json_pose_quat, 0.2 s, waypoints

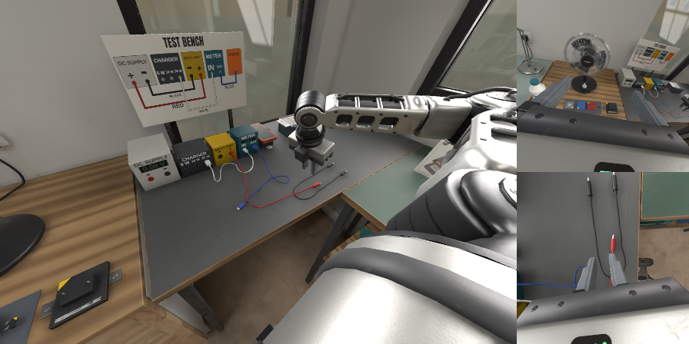R 327 -434 81, 2 -31 -95, -100 -4 -1, 23. L 209 368 437, 92 -26 -29, -27 -96 2, 110. Base. Head -39 41. Camera 106 -52 423, 59 -47 -66, -63 -78 0
{"right": {"position": [0.327, -0.434, 0.081], "rotation": [0.106, 0.712, -0.684, 0.117], "gripper": 0.023}, "left": {"position": [0.209, 0.368, 0.437], "rotation": [0.087, 0.797, -0.103, 0.588], "gripper": 0.110}, "base": [0.000, 0.000, 0.000], "head": [-0.675, 0.719]}

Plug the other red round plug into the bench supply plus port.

{"right": {"position": [0.309, -0.441, 0.063], "rotation": [0.116, 0.647, -0.746, 0.103]}, "head": [-0.673, 0.718]}
